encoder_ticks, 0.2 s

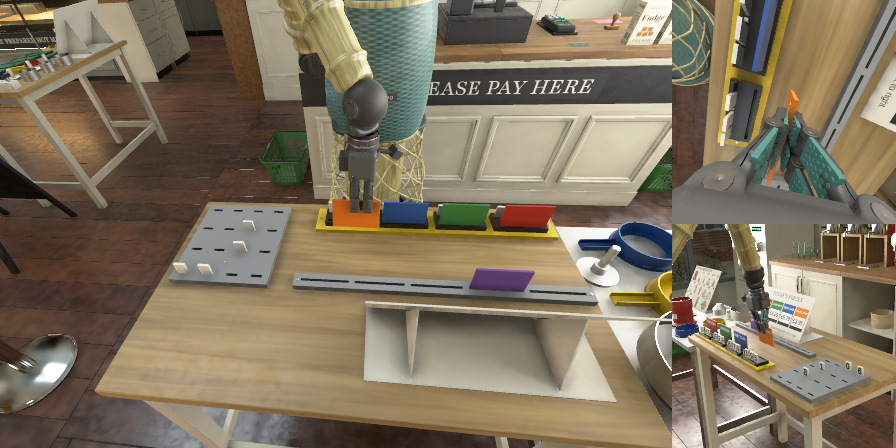R joints 147 11 21 115 -40 -38 142, 674 -126 926, 8 -4 -100, 99 -12 9, 4. Torso joints 544. Base. Camera 1239 -171 1408, -72 -2 -69, 2 100 -6
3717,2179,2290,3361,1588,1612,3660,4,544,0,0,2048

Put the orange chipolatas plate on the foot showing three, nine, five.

3752,2168,2266,3434,1561,1663,3697,0,544,0,0,2048
